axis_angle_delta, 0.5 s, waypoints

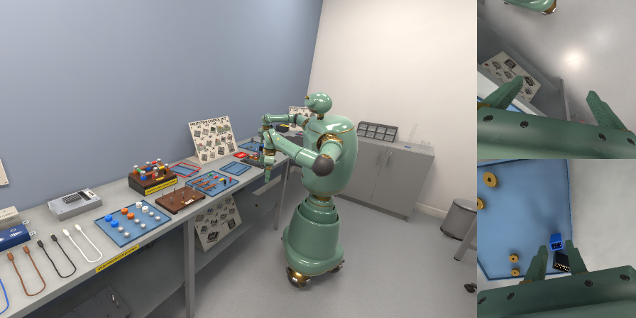R 414 -451 65, 0 0 -100, -90 43 0, 32. L 433 331 123, 1 0 -100, -1 100 0, 110. Base. Camera 535 1407 627, 4 -93 -37, -100 -7 7

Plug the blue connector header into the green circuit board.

right position: 0.1 0.0 -2.1; rotation: -0.04 0.08 1.00 0.5
left position: 0.0 0.0 0.0
base: 0.0 0.0 0.0
